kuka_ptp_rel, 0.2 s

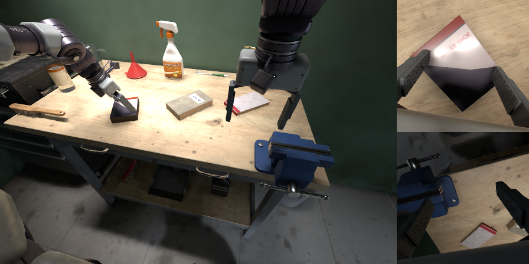R joints 135 11 -101 96 -83 44 173, 443 -39 1112, 0 0 -100, 0 100 0, 104. L joints -51 135 22 73 -34 36 99, 623 447 950, 32 -17 -93, -48 -88 0, 103. Torso joints 640. Camera 132 18 1359, 69 16 -71, 23 -97 0

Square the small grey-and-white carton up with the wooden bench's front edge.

L: PTP_REL {A1 -0.92, A2 0.58, A3 -2.75, A4 -4.17, A5 2.10, A6 6.30, A7 -7.93}
L: GRIP(104.0)
